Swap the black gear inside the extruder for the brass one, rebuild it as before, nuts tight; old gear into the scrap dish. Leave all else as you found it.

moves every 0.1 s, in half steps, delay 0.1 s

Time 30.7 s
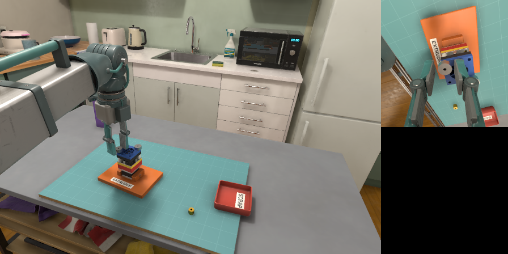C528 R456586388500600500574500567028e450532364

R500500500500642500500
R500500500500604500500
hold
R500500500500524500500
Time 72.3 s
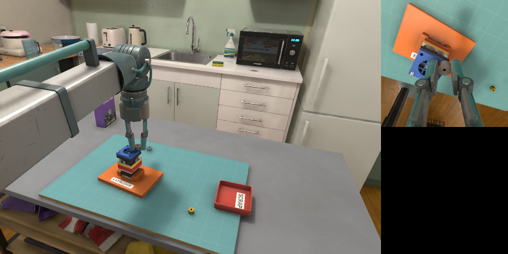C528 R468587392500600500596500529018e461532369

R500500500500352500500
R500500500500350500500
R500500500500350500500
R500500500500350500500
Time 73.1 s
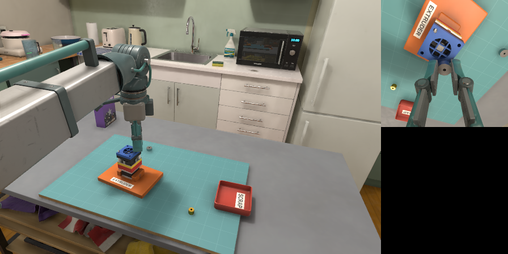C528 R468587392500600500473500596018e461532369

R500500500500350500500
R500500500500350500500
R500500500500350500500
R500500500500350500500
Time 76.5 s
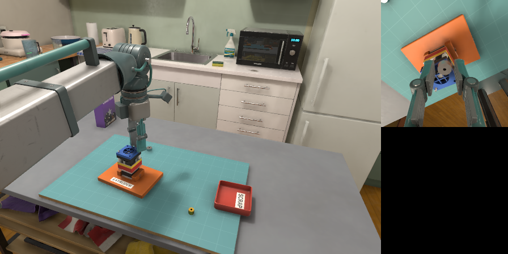C528 R468586392500600500547500412028e461532369

R500500500500648500500
R500500500500648500500
R500500500500648500500
R500500500500648500500
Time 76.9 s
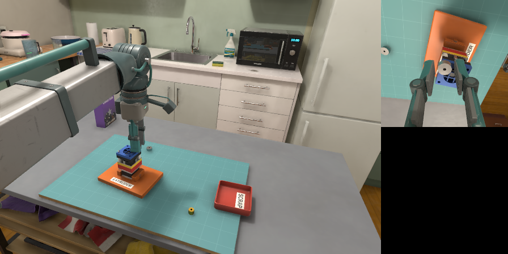C528 R468586392500600500467500405028e461532368

R500500500500648500500
R500500500500648500500
R500500500500648500500
R500500500499648501500
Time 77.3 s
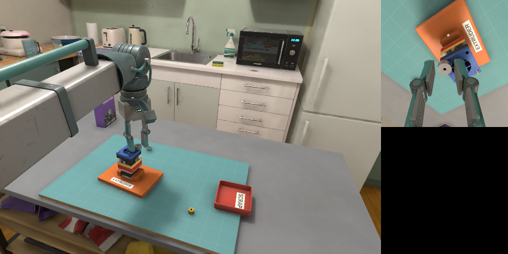C528 R468586392500600500408500460028e461532368

R500500500499648501500
R500500500500648500500
R500500500500648500500
R499500499500648500500
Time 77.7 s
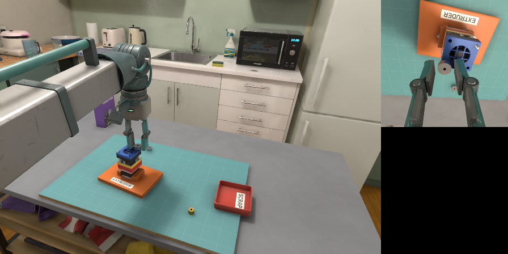C528 R468586392500600500408500540028e461532369

R500500500500650500500
R500500500500650500500
R500500500500648500500
R500500500500648500500
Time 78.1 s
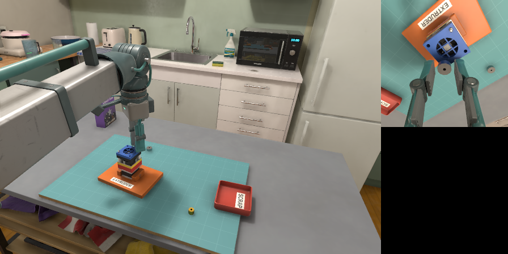C528 R468586392500600500467500595028e461532369

R500500500500648500500
R500500500500648500500
R500500500500648500500
R500500500500648500500
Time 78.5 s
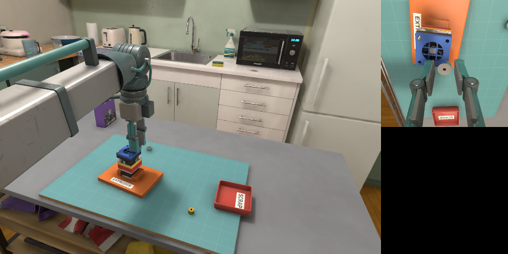C528 R468586392500600500547500588028e461532369

R500500500500648500500
R500500500500648500500
R500500500500642500500
R500500500500604500500
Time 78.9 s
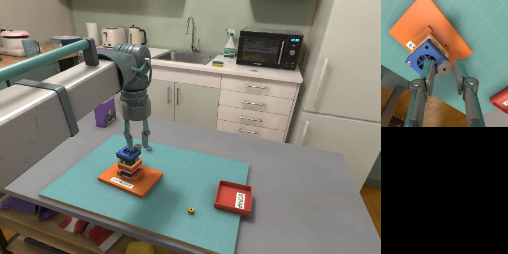C528 R468586392500600500594500535028e461532369

hold
hold
hold
hold
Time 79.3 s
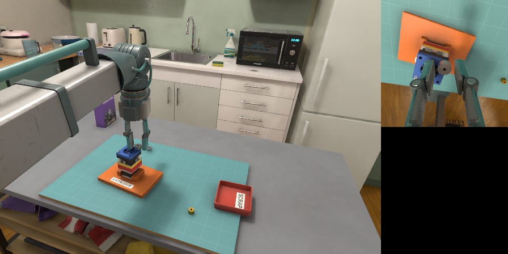C528 R468586392500600500600500491028e461532369

hold
R500500500500500500486
hold
hold
hold
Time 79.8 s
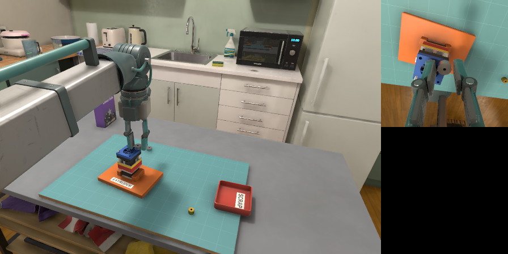C528 R468586392500600500600500490021e461532369

hold
hold
R500500500500476500493
R500500500500430500504
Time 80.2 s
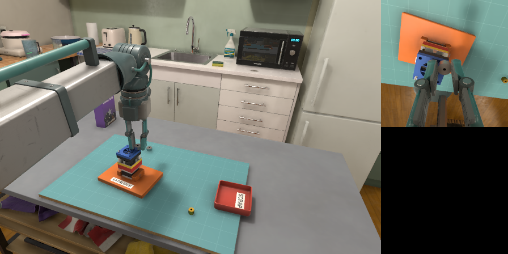C528 R468586392500600500600500490019e461532369

R500500500500390500500
R500500500500364500500
R500500500500356500500
R500500500500352500500
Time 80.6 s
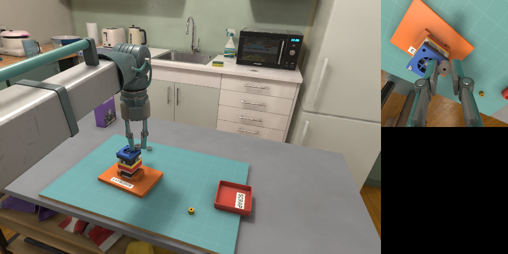C528 R468586392500600500588500547019e461532369

R500500500500350500500
R500500500500348500500
R500500500500348500500
R500500500500350500500
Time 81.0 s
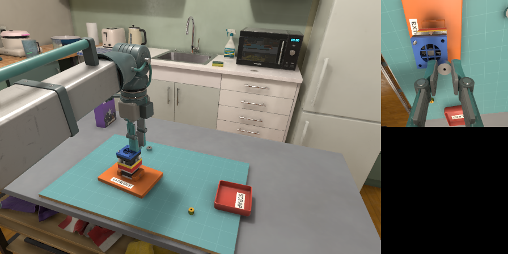C528 R468586392500600500534500594019e461532369

R500500500500350500500
R500500500500350500500
R500500500500350500500
R500500500500350500500
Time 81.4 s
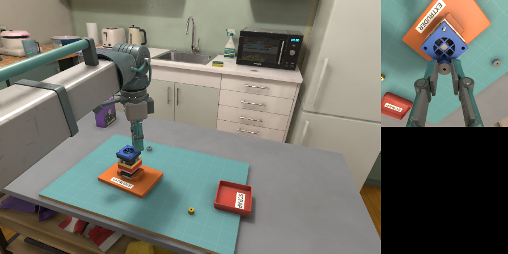C528 R468586392500600500453500588019e461532369

R500500500500350500500
R500500500500348500500
R500500500500348500500
R500500500500350500500
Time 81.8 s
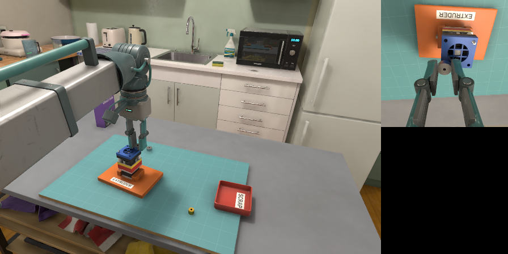C528 R468586392500600500401500514019e461532368

R500500500500350500500
R500500500500350500500
R500500500500350500500
R500500500500348500500
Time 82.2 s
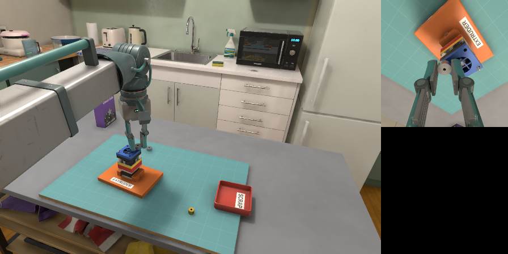C528 R468586392500600500423500436019e461532368

R500500500500348500500
R500500500500350500500
R500500500500350500500
R500500500500350500500
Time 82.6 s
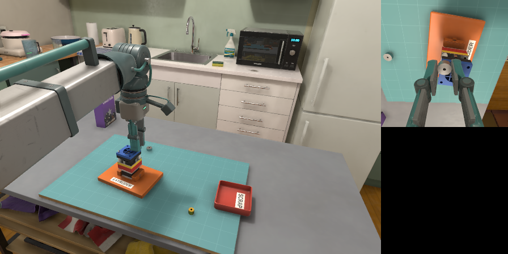C528 R468586392500600500496500400019e461532368

R500500500500350500500
R500500500500350500500
R500500500500374500500
R500500500500418500500
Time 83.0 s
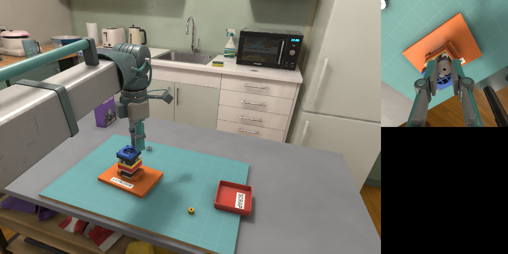C528 R468586392500600500564500423019e461532369

hold
hold
hold
hold
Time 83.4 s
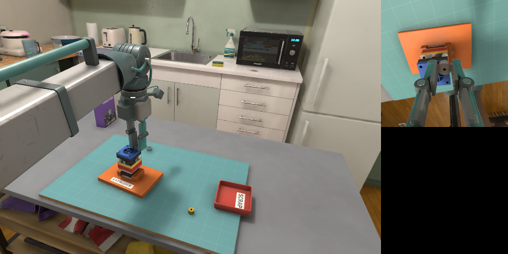C528 R468586392500600500587500450019e461532369

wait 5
R500502500
hold
hold
R500502500500510500510
R500502500500524500508
R500502500500562500500
R500502500500600500500
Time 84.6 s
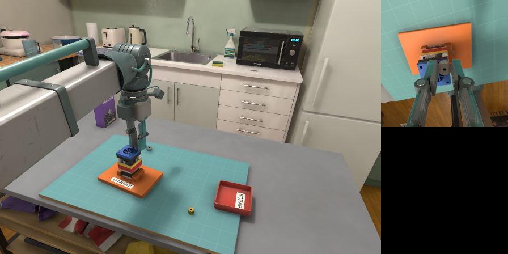C528 R468586392500600500583500444023e461532369

R500500500500628500500
R500498500500640500500
R500500500500646500500
R500500500500648500500
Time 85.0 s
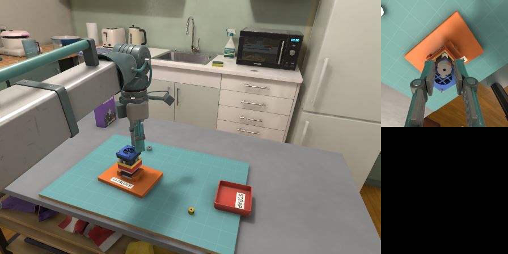C528 R468586392500600500529500404027e461532368

R500500500500648500500
R500500500500648500500
R500500500500648500500
R500500500500648500500
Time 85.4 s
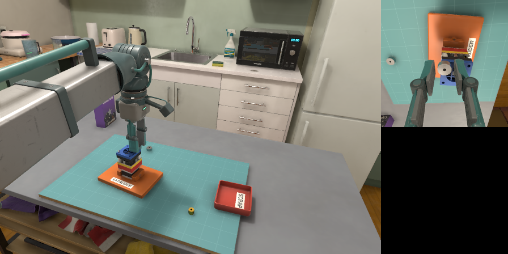C528 R468586392500600500449500414027e461532368

R500500500500646500500
R500500500500646500500
R500500500500648500500
R500500500500648500500
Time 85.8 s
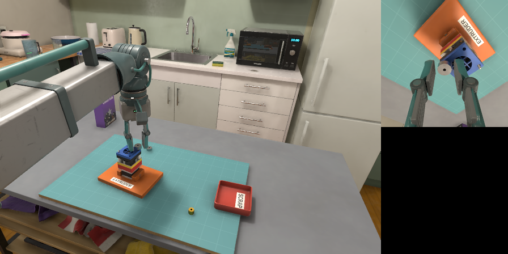C528 R468586392500600500405500468027e461532368

R500500500500648500500
R500500500500648500500
R500500500500648500500
R500500500501648501500
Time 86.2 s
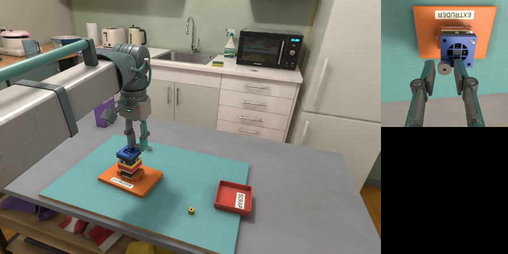C528 R468586392501600500418500557027e461532369

R500500500501648501500
R500500500500648500500
R500500500500648500500
R500500500500640500500
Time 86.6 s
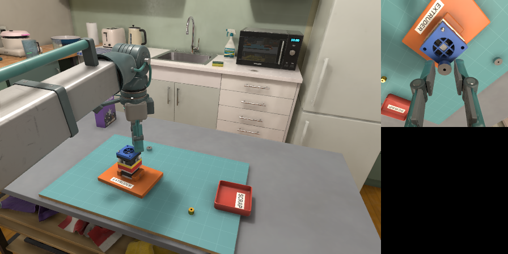C528 R468586392500600500476500597027e461532368

R500500500500602500500
hold
R500500500500524500500
hold
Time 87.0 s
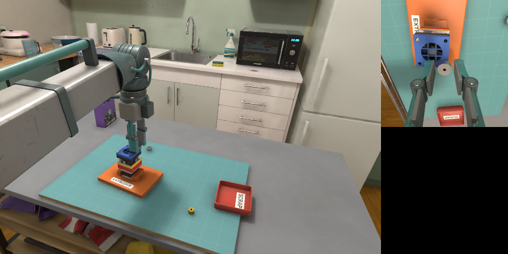C528 R468586392500600500538500592027e461532369

hold
hold
hold
R500500500500500500487
hold
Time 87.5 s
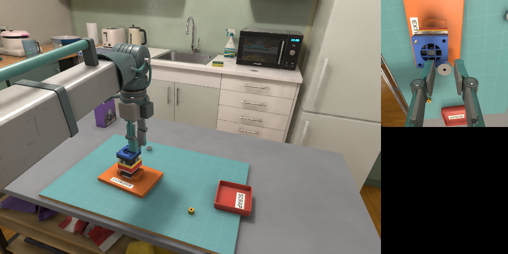C528 R468586392500600500540500592027e461532369

hold
hold
hold
hold
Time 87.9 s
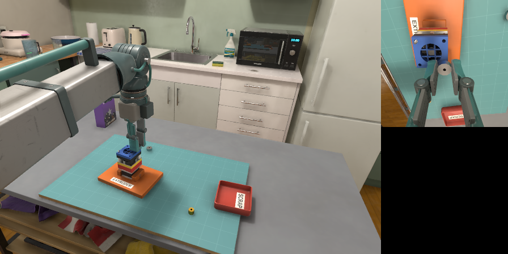C528 R468586392500600500540500592019e461532369

R500500500500474500494
R500500500500430500500
R500500500500390500500
R500500500500364500500
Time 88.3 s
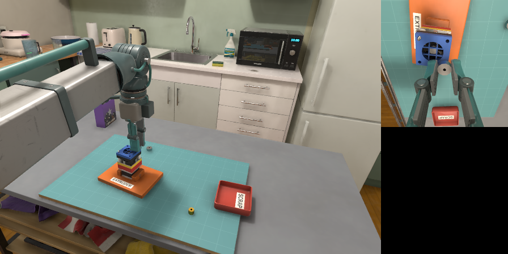C528 R468586392500600500520500598019e461532369

R500500500500354500500
R500500500500352500500
R500500500500350500500
R500500500500350500500
